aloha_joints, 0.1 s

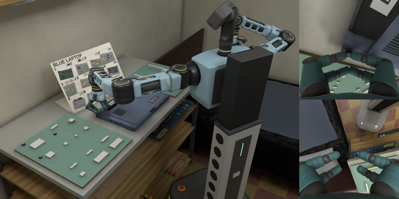R joints 105 84 -75 136 114 -109 -48, 301 -284 1036, 0 -1 -100, -25 97 -1, 34, tips 19 -25 110, 19 25 109, -19 25 109, -19 -25 110. L joints 93 94 -102 96 81 -90 54, 348 557 854, -16 14 -98, -63 -78 -1, 6, tips 19 10 109, 19 -12 109, -19 -6 107, -19 6 108. Torso joints 635. Base. Camera -903 910 1740, 75 -40 -53, -47 -88 0
[1.627, 1.636, -1.785, 1.680, 1.419, -1.580, 0.948, 0.05, 0.019, 0.010, 0.109, 0.019, -0.012, 0.109, -0.019, -0.006, 0.107, -0.019, 0.006, 0.108, 1.836, 1.468, -1.301, 2.382, 1.988, -1.910, -0.836, 0.31, 0.019, -0.025, 0.110, 0.019, 0.025, 0.109, -0.019, 0.025, 0.109, -0.019, -0.025, 0.110, 0.635, 0.000, 0.000, 0.000]

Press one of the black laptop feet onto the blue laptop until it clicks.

[1.613, 1.630, -1.797, 1.673, 1.419, -1.554, 0.950, 0.00, 0.019, 0.004, 0.106, 0.019, -0.003, 0.103, -0.019, -0.001, 0.104, -0.019, 0.002, 0.105, 1.836, 1.467, -1.301, 2.382, 1.987, -1.909, -0.835, 0.31, 0.019, -0.025, 0.110, 0.019, 0.026, 0.109, -0.019, 0.026, 0.109, -0.019, -0.025, 0.110, 0.635, 0.000, 0.000, 0.000]
